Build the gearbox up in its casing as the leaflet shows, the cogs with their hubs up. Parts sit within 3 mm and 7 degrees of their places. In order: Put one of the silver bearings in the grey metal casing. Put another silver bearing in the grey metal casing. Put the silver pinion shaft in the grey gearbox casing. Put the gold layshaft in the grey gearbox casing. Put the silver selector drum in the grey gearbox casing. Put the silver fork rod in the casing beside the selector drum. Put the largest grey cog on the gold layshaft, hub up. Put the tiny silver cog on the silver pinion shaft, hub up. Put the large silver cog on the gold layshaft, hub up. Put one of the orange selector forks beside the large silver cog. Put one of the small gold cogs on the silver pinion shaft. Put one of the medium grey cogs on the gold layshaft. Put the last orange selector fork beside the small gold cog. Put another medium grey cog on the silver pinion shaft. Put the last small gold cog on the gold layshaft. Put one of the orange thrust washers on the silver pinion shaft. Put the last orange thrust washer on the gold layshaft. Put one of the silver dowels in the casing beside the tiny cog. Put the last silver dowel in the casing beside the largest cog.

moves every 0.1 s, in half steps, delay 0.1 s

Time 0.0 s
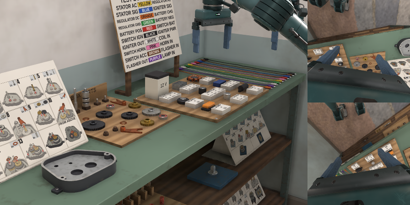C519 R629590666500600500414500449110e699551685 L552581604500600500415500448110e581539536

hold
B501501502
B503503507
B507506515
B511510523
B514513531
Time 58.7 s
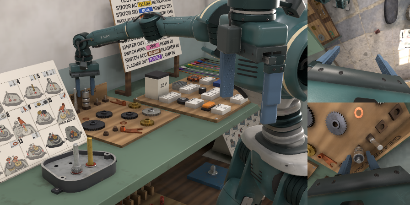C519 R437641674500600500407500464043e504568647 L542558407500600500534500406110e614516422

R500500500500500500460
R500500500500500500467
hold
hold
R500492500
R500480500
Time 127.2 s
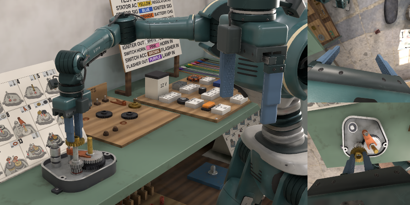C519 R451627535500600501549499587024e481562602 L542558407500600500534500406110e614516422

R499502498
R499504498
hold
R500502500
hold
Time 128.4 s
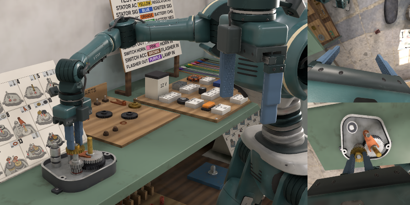C519 R450634535500600501549499587024e481566601 L542558407500600500534500406110e614516422

R500526500
R500510500
hold
hold
hold
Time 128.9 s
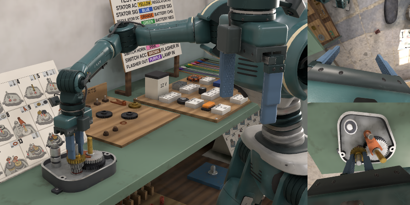C519 R451640535500600501549499587024e482568601 L542558407500600500534500406110e614516422

R500500500500500500510
R500500500500500500508
hold
hold
R500492500
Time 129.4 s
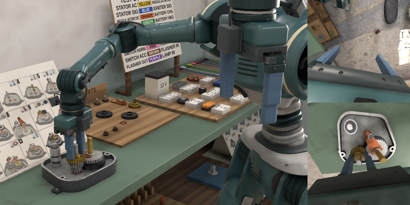C519 R451640535500600501549499587032e482568601 L542558407500600500534500406110e614516422

R500476500
R501454502
R502438506
R504438520
R511456543
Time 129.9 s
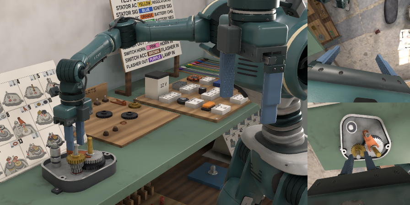C519 R451631536500600501549499587032e481564602 L542558407500600500534500406110e614516422

R517480569
R521502584
R524516594500500500506
R526520597e537498587 Le501500502
R525520600
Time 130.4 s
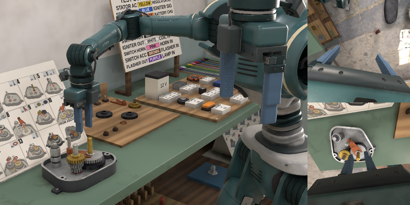C519 R456627554500600500550500587034e486562621 L542558407500600500534500406110e614516422

R525518600
R527520601
R527520601
R525520602
R525520602
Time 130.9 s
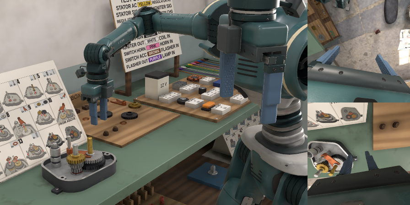C519 R463632582500600500549500587038e501562644 L542558407500600500534500406110e614516422

R525520602
R525520600
R527520599
R525520602
R525520602
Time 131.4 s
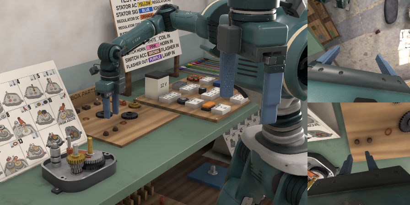C519 R469637606500600500549500587038e520562660 L542558407500600500534500406110e614516422

R526520604
R525520602
R525520600e563496518 Le498500501
R525518595e555500515
R522516588
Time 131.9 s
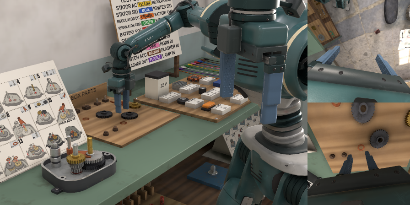C519 R477643637500600500549500587038e539559667 L542558407500600500534500406110e614516422

R517522571
R512530547
R508532525
R501528508
R501522502
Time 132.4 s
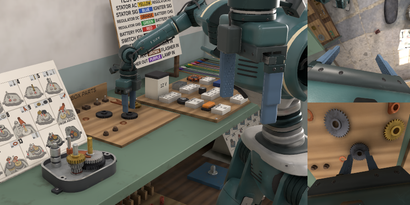C519 R482650653500600500549500587038e545559668 L542558407500600500534500406110e614516422

R500514500
R499508498
hold
R500500500
hold
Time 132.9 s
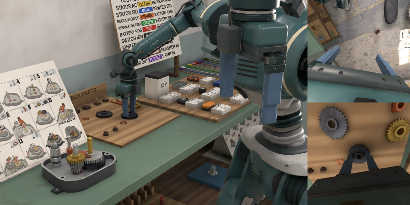C519 R482653653500600500549499587038e543559668 L542558407500600500534500406110e614516422

hold
hold
R500500500500500500462
hold
hold
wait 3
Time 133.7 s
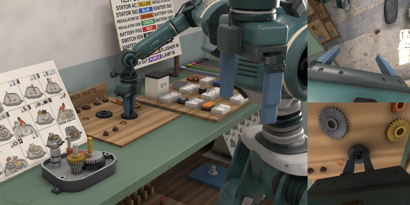C519 R482653653500600500549499587024e543559668 L542558407500600500534500406110e614516422

R499492498
R499476496500498500500
R495466483500496500500
R491466461500492500500
R487472436500488500500
R483474414500484500500
